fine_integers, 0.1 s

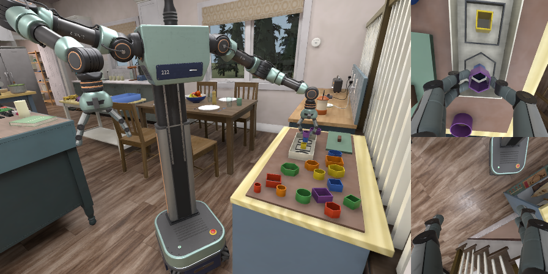R 363 -368 309, 0 0 -100, 0 100 0, 126, tips 0 -75 146, 12 74 147, -12 74 147. L 294 711 79, 1 -2 -100, -82 -58 0, 32, tips 0 25 145, 12 -24 147, -12 -24 146. Base. Camera 1076 -342 534, -84 40 -36, 45 89 -5
36298,-36790,30917,7,-31395,-9,12610,0,-7491,14558,1151,7365,14673,-1152,7366,14673,29428,71067,7865,27808,-14399,244,3154,0,2452,14539,1151,-2408,14667,-1152,-2417,14599,0,0,0

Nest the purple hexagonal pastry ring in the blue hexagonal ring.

36301,-36764,30922,7,-31391,-22,12610,0,-7487,14560,1151,7360,14675,-1152,7360,14675,29391,71099,7349,27917,-13985,439,1606,0,1761,14338,1152,-1793,14538,-1151,-1897,14449,1,-1,-3
